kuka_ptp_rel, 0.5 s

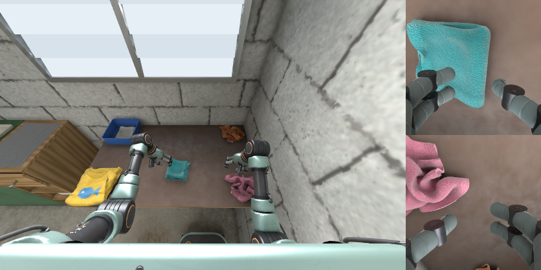R joints 3 -6 108 6 -103 -68, 458 -161 162, 14 21 -97, 32 91 24, 36, tips 0 -27 145, 12 26 147, -12 26 146. L joints 20 7 73 23 -94 -95, 519 229 88, -2 -28 -96, 7 96 -28, 39, tips 0 29 145, 12 -28 147, -12 -28 147. Torso joints 909. Base. Head 0 50. Camera 130 0 826, 64 0 -77, 0 -100 0

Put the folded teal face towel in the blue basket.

R: PTP_REL {A1 0.00, A2 0.11, A3 -0.01, A4 0.13, A5 0.01, A6 0.04}
R: GRIP(35.8)
L: PTP_REL {A1 0.21, A2 -0.88, A3 -3.65, A4 -0.87, A5 3.36, A6 -0.56}
